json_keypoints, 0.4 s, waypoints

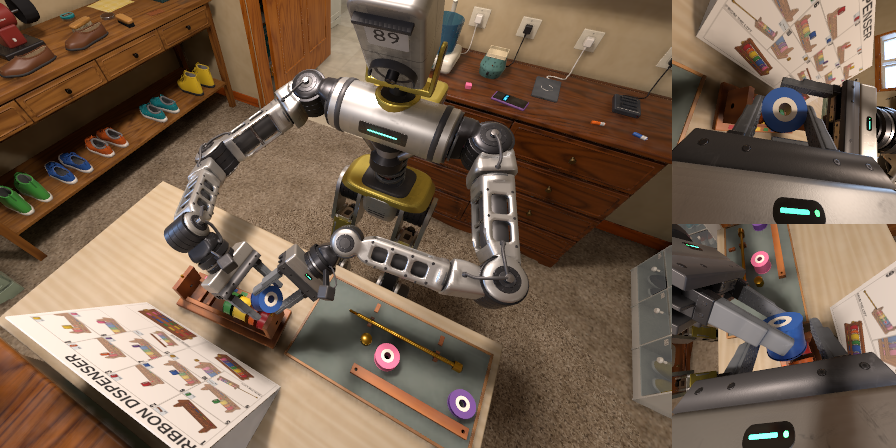R 517 -72 162, 0 71 -71, 100 0 0, 70. L 515 -63 168, 69 -52 -51, -1 -71 71, 55. Base. Camera 688 178 799, -53 -27 -81, -47 88 1
{"right": {"points": [517.0, -157.2, 247.1, 471.8, -72.5, 162.3, 561.7, -72.3, 162.2]}, "left": {"points": [432.4, -0.7, 229.0, 514.5, -89.4, 194.3, 514.9, -36.7, 141.3]}, "base": [0.0, 0.0, 0.000]}

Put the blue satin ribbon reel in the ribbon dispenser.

{"right": {"points": [516.7, -157.6, 247.3, 483.6, -72.8, 162.4, 549.4, -72.7, 162.4]}, "left": {"points": [432.3, -0.6, 229.2, 514.3, -86.1, 191.2, 514.7, -39.7, 144.6]}}
